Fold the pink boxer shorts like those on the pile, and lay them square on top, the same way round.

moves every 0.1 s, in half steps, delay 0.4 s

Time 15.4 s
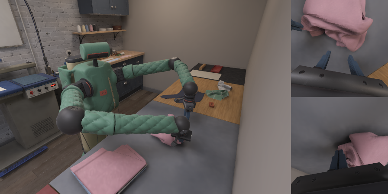C527 R556665430518588543408500539002e424589380 L570649469500600500505500600055e563585596

hold
hold
L499498502
L500504500500498500500
L502512497500498500497
L501526494500496500500
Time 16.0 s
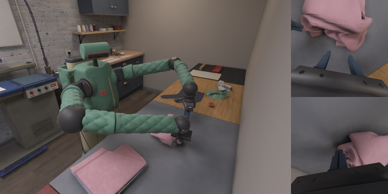C527 R557665431518588543408500539002e425588381 L571649469500600500505500600055e563585596

L501536491500496500500
L501544491500496500497
L500544496500496500500e503528476
L500546500500496500500e503526480
L499546502
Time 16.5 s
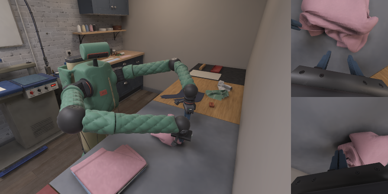C527 R556665431518588543408500539002e425588381 L571654468500600500503500600052e563587595

L492544502
L486534503
L484524504
L485514502
L490504501
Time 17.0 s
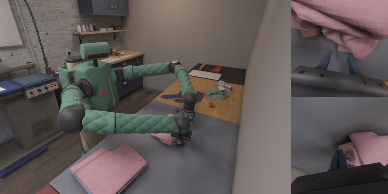C527 R556665431519588543408500539002e425588381 L571667467500600501500499600050e564593592

hold
hold
hold
L498498503
L498502503
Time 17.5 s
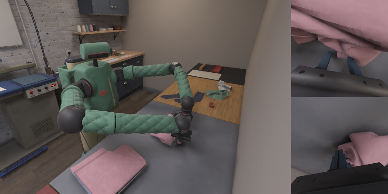C527 R556665431518588543408500539002e425588381 L568672467500600501500499600050e565596592

L499506502
L499508502
L498508503
L498508503
L499510502
L499510502
L498496503
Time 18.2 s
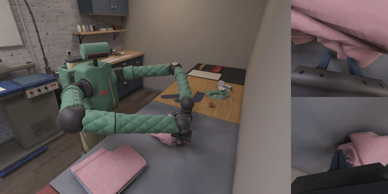C527 R556665431518588543408500539002e425588381 L568674467500600501500499600050e565596592

hold
L499500502
hold
hold
hold
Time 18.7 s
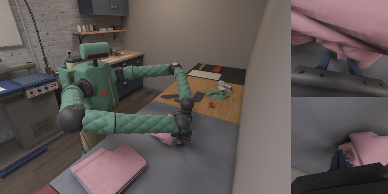C527 R556665431518588543408500539002e425588381 L568675467500600501500499600050e565597591

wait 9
L499500502
L499502502498500499494
hold
hold
hold
L499502502500500500493
hold
hold
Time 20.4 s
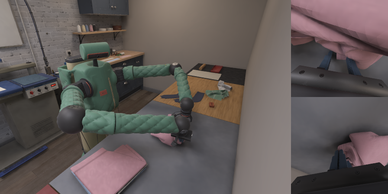C527 R556665431519588543408500539002e425588381 L568675467500600500500500600044e565597592

hold
L499502502497500501494
hold
L499502502498500499490
L499502502500500500490
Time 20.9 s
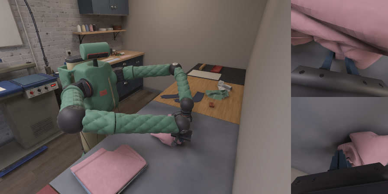C527 R556665431518588543408500539002e425588381 L568675467500600501500499600038e565597591

hold
hold
L499502502498500499495
hold
hold
